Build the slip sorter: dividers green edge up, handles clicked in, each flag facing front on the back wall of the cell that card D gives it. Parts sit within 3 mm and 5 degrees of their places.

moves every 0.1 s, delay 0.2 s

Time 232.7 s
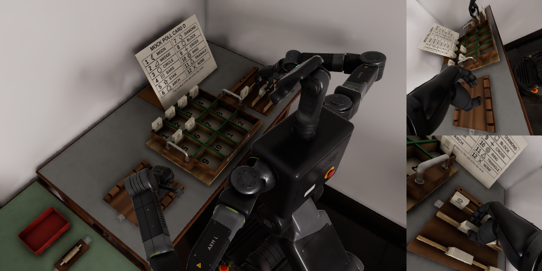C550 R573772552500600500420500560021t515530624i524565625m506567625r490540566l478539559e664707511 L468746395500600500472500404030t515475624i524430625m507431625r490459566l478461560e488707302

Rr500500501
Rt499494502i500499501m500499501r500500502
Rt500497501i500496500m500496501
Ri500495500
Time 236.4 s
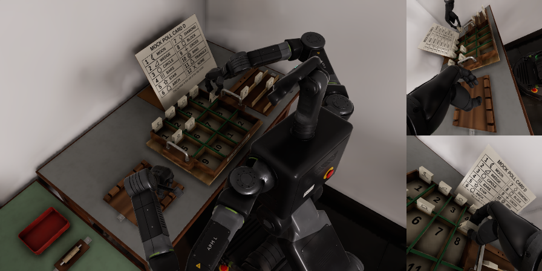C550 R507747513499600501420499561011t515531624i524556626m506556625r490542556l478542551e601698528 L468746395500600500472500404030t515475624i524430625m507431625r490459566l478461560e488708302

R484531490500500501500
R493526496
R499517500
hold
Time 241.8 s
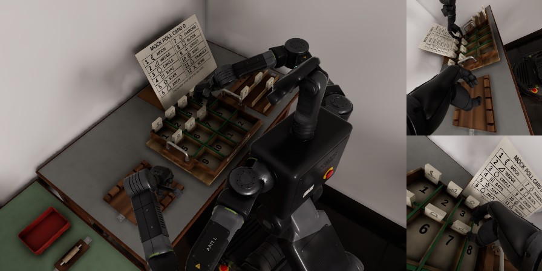C550 R507753516503600499422503562028t515526624i524568625m506568626r490541564l478540558e597702528 L468746395500600500472500404030t515475624i524430625m507431625r490459566l478461560e488708302

R546497541e556499502
R546499542500499501500r500499501l500499501e555503498
R546500542e553503494
R547499542e551502491
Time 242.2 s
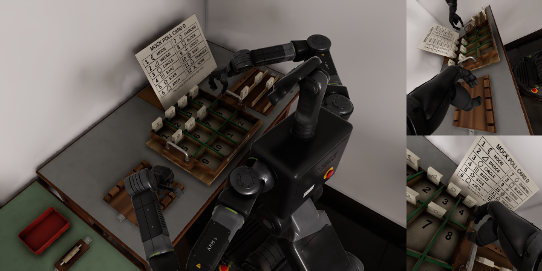C550 R524752532502600499421502561028t515525624i524568625m506568626r490540566l479539559e619701529 L468746395500600500472500404030t515475624i524430625m507431625r490459566l478461560e488709302

R547499542e547502489
R547502541500500500500e543504488
R545500542e539503487
R545500542500499501500e533502487
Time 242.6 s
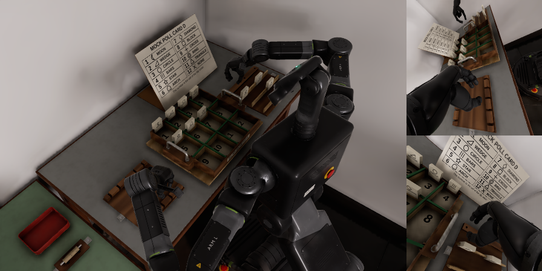C550 R543752549501600499421501561028t515525624i524568625m506568626r490540566l478539560e638702525 L468746395500600500472500404030t515475624i524430625m507431625r490459566l478461560e488708302

R545499543
R545503542
R543509539501500501500
R538517534
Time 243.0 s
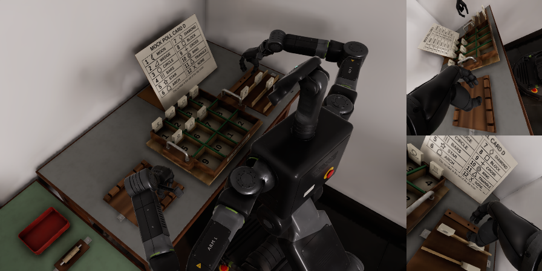C550 R560753565500600499420501560028t515525624i524568625m506568626r490540566l478539560e650704520 L468746395500600500472500404030t515475624i524430625m507431625r490459566l478461560e488708302

R528525526
R517528516
R508525508
R502516503
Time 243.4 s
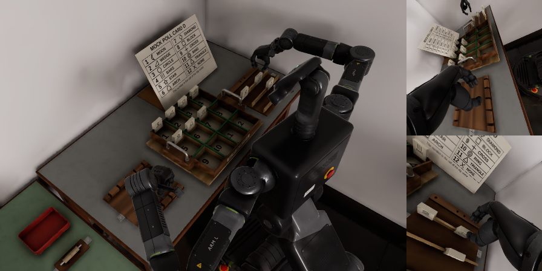C550 R571762575499600500420500560028t515525624i524568625m506568626r490540566l478539560e655706517 L468746395500600500472500404030t515475624i524430625m507431625r490459566l478461560e488708302

R499508500
hold
hold
hold
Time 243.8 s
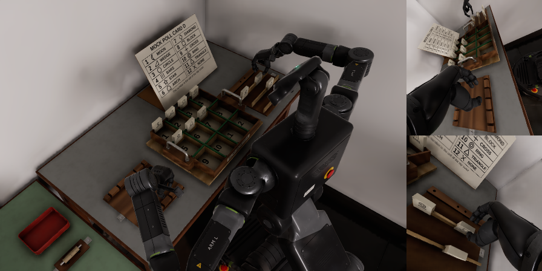C550 R571765575500600500420499560028t515525624i524568625m506568626r490540566l478539560e654707517 L468746395500600500472500404030t515475624i524430625m507431625r490459566l478461560e488708302

hold
hold
hold
R498499500
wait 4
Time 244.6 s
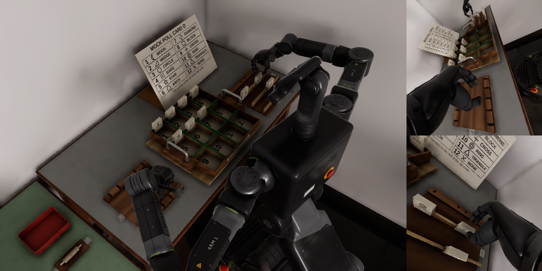C550 R570765575500600500420499560028t515525624i524568625m506568626r490540566l478539560e654707518 L468746395500600500472500404030t515475624i524430625m507431625r490459566l478461560e488708302

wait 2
R499509500i500499500m500499499
R499518500499500499500t500504500i500497500m500497499r500500499l501500499
R499522500t500501500m500497500r500501500l501500500
R499517501t500501500i500499500m500499500
R499510501t500506499i500497499m500497499r500500499l500501499
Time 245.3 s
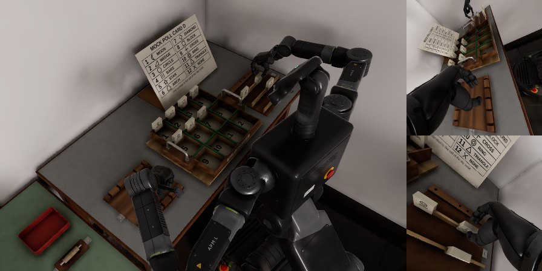C550 R570772575500600499420501560023t515527624i524565625m506566625r490540566l479539559e653708518 L468746395500600500472500404030t515475624i524430625m507431625r490459566l478461560e488708302

Rt500501500i500499500m500499500r500499500l500501500
R500500500t500504499i500497499m500498499r500500499l500500499
Rt500499501i500499501m500500501r500500501l500500501
Rt500502501i500496501m500496501
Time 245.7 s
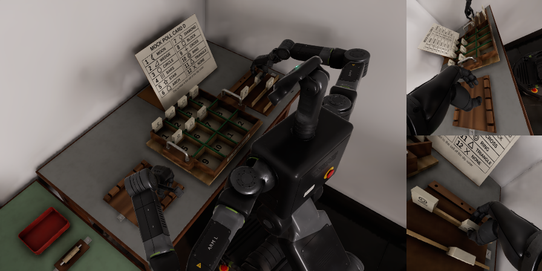C550 R570773575500600499420501560018t515531623i524563625m506564624r490540565l479539559e653709518 L468746395500600500472500404030t515475624i524430625m507431625r490459566l478461560e488708302

Rl500500501
Rt500504500i500493500m500495500
Rt500505500i500493500m500494500
Rt500501500i500496500m500494500
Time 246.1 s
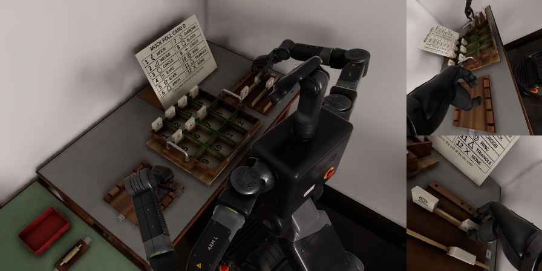C550 R570774575500600499420501560013t515532625i524560626m506560626r490540566l479539560e653709518 L468746395500600500472500404030t515475624i524430625m507431625r490459566l478461560e488708302

Rt500504499i499496498m500499499
Rt500509497i499495498m500498498r500500498l500500498
Rt501514495i499494497m500497497r500500497l501500497
Rm500495498
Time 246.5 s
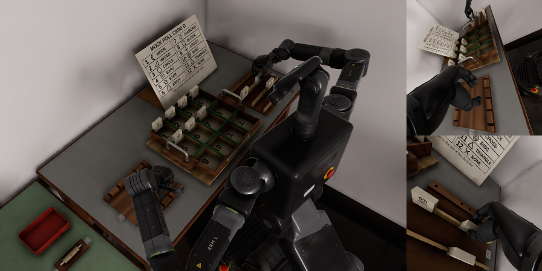C550 R570773575500600499420501561011t515532625i524558626m506559626r490540566l478539559e653709518 L468746395500600500472500404030t515475624i524430625m507431625r490459566l478461560e488708302

Rt501512496i498492497r500500497l501501497
Rt501511497m499495498r500500497
Rl500500498
Rr500500497l500500498
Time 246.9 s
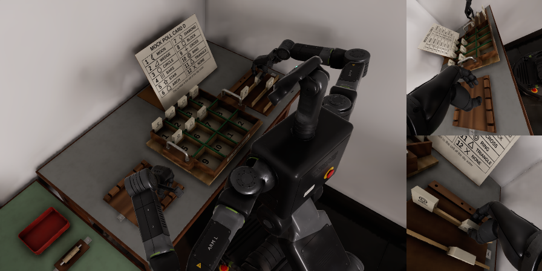C550 R570774575500600499420501561010t515533624i524558626m507559626r490540562l479540555e653709518 L468746395500600500472500404030t515475624i524430625m507431625r490459566l478461560e488708302

hold
Rr500501497l500501498
R500493500
R500483500e501492500
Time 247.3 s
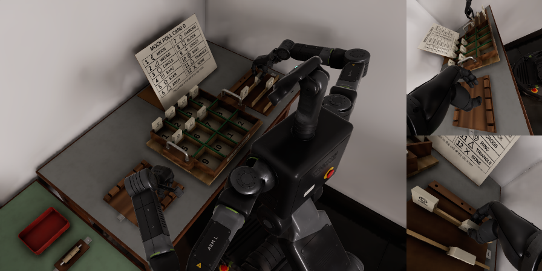C550 R570774575500600499420501560010t515533624i524558626m506559625r490540559l479540553e653709518 L468746395500600500472500404030t515475624i524430625m507431625r490459566l478461560e488708302

R499468500r500501498l500501498
R498455498
R494448495
R489445491r499502499
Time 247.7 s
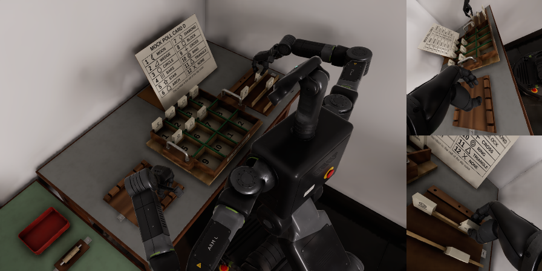C550 R570760574500600500420500561010t515533624i524558626m506559625r490541556l478542551e654706518 L468746395500600500472500404030t515475624i524430625m507431625r490459566l478461560e488708302

R481450485
R473458478500500500500
R465471472
R459483467e480490510
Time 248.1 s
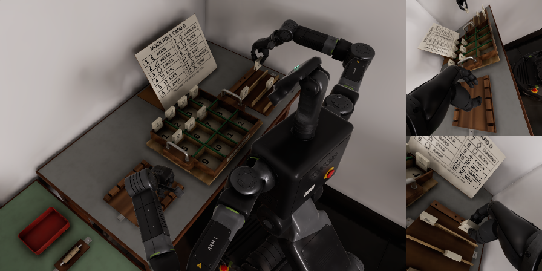C550 R563743569500600500420500561010t515533624i524558626m506559625r490543556l478542551e652702519 L468746395500600500472500404030t515475624i524430625m507431625r490459566l478461560e488708302

R457493464500500500500
R456498463
R456500464500500501500
R456500464
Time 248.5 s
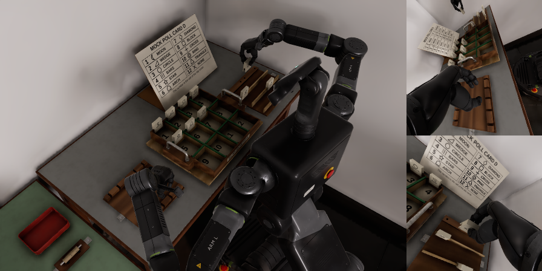C550 R545739553500600500420500561010t515533624i524558626m506559625r490543556l478542551e643699523 L468746395500600500472500404030t515475624i524430625m507431625r490459566l478461560e488708302

R457499464e465493510
R456500463
R457503464
R459510465501499501500
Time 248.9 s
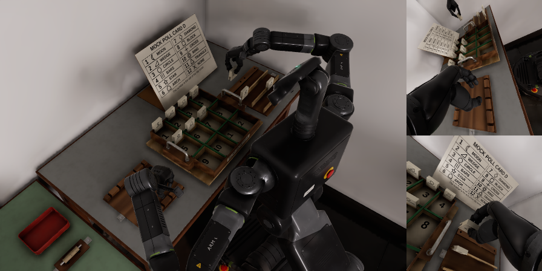C550 R530739540499600500420499561010t515533624i524558626m506559625r490543556l478542551e629697527 L468746395500600500472500404030t515475624i524430625m507431625r490459566l478461560e488708302

R464518470
R472526476e468506502
R481533484
R489535491
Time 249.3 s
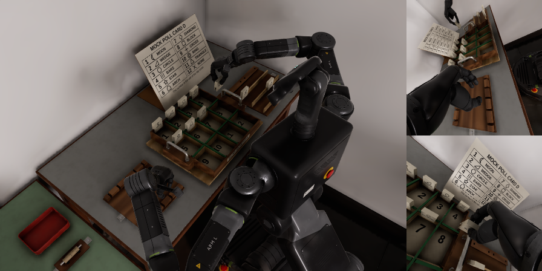C550 R515745528499600501420498560010t515533624i524558626m506559625r490543556l478542551e613699529 L468746395500600500472500404030t515475624i524430625m507431625r490459566l478461560e488708302

R495533496
R498526498
R500516500
R501507500
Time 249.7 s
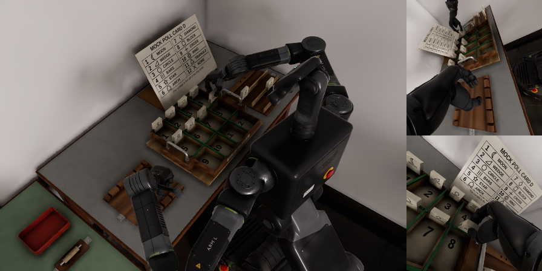C550 R512759525499600501420498560010t515533624i524558626m506559625r490543556l478542551e609704529 L468746395500600500472500404030t515475624i524430625m507431625r490459566l478461560e488708302

hold
hold
hold
hold
hold
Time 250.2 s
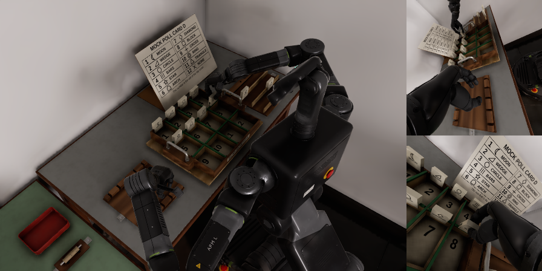C550 R512760525498600501420498560010t515533624i524558626m506559625r490543556l478542551e609705529 L468746395500600500472500404030t515475624i524430625m507431625r490459566l478461560e488708302

R502499501
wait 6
R500500501499501499500
R500500501498501497500
R499501501497501497500
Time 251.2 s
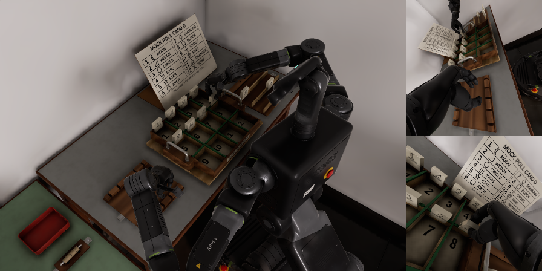C550 R512760525498600501420498560010t515533624i524558626m506559625r490543556l478542551e609705529 L468746395500600500472500404030t515475624i524430625m507431625r490459566l478461560e488708302

R500502502
R501504501
R501505501
R501506500
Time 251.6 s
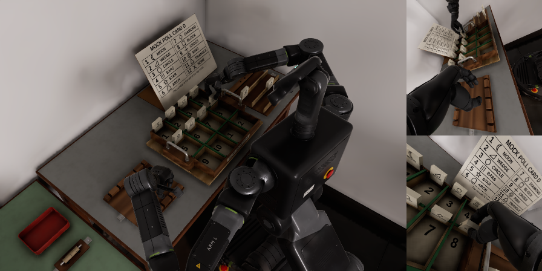C550 R512761525502600498421502561010t515533624i524558626m506559625r490543556l478542551e608705529 L468746395500600500472500404030t515475624i524430625m507431625r490459566l478461560e488708302

R501505500
R501505500
R500505501
R500505501
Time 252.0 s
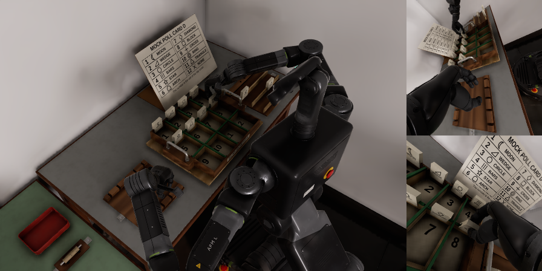C550 R512763525502600498421502561010t515533624i524558626m506559625r490543556l478542551e608707529 L468746395500600500472500404030t515475624i524430625m507431625r490459566l478461560e488708302

R501505501
R501505501
R501505501e499499500
R501503500
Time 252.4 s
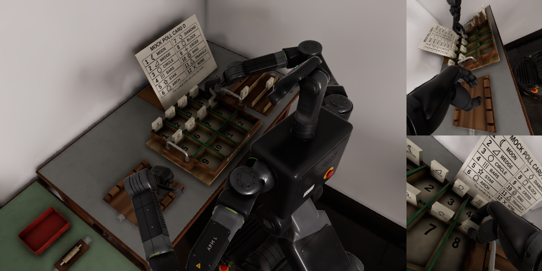C550 R512765525502600498421502561010t515533624i524558626m506559625r490543556l478542551e608708529 L468746395500600500472500404030t515475624i524430625m507431625r490459566l478461560e488708302

R501501500
hold
hold
Rt501506499i500496499m500497499
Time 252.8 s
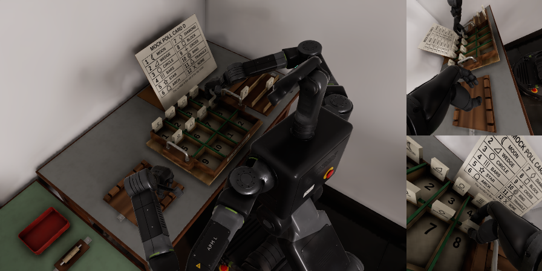C550 R512767525502600498421502561010t515533624i524558626m506559625r490543556l478542551e608707529 L468746395500600500472500404030t515475624i524430625m507431625r490459566l478461560e488708302

Rt499500500i500499500m500499500
Rt500499500i500501500m500501500
Rt500499500i499502500m500502500
Rt500499500i500503500m500503500
Rt500498500i500503500m500503500
